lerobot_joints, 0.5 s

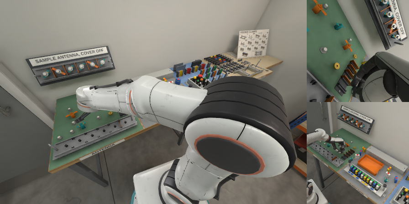R joints -39 -5 122 -68 56 36, 522 185 97, 11 -42 -90, 98 19 3, 0, tips 22 60 174, 33 76 176, 9 76 176, -14 57 90, -30 56 82. Torso joints 394. Base. Camera 18 131 611, 67 -23 -71, -32 -95 0
{"j1.pos": -38.9, "j2.pos": -5.0, "j3.pos": 121.8, "j4.pos": -68.0, "j5.pos": 56.2, "j6.pos": 36.2, "grip.pos": 0, "thumb_x.pos": 22.2, "thumb_y.pos": 59.7, "thumb_z.pos": 173.9, "index_x.pos": 32.8, "index_y.pos": 76.3, "index_z.pos": 176.4, "middle_x.pos": 8.8, "middle_y.pos": 75.8, "middle_z.pos": 175.8, "ring_x.pos": -14.1, "ring_y.pos": 57.4, "ring_z.pos": 90.5, "little_x.pos": -30.1, "little_y.pos": 56.0, "little_z.pos": 82.1, "t1.pos": 394.2, "forward.pos": 0.0, "left.pos": 0.0, "turn_left.pos": 0.0}

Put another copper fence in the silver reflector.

{"j1.pos": -31.2, "j2.pos": -6.6, "j3.pos": 122.9, "j4.pos": -56.1, "j5.pos": 42.8, "j6.pos": 35.2, "grip.pos": 5, "thumb_x.pos": 21.0, "thumb_y.pos": 52.1, "thumb_z.pos": 176.9, "index_x.pos": 33.3, "index_y.pos": 80.3, "index_z.pos": 178.1, "middle_x.pos": 8.9, "middle_y.pos": 80.7, "middle_z.pos": 177.8, "ring_x.pos": -14.3, "ring_y.pos": 57.1, "ring_z.pos": 93.6, "little_x.pos": -29.8, "little_y.pos": 55.5, "little_z.pos": 84.9, "t1.pos": 394.2, "forward.pos": -0.1, "left.pos": 0.2, "turn_left.pos": 0.0}
